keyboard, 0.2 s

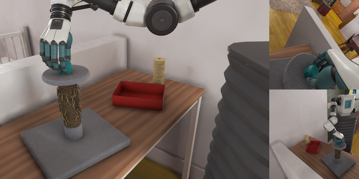R -213 238 657, 0 100 0, -4 0 -100, 30, tips 17 25 124, 21 71 125, 4 69 125, -12 65 122, -27 67 109. Base. Camera 536, 1 44 90, 100 -1 0

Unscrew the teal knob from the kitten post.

> a1 s1 q10 x15 thumb -1 -1 1
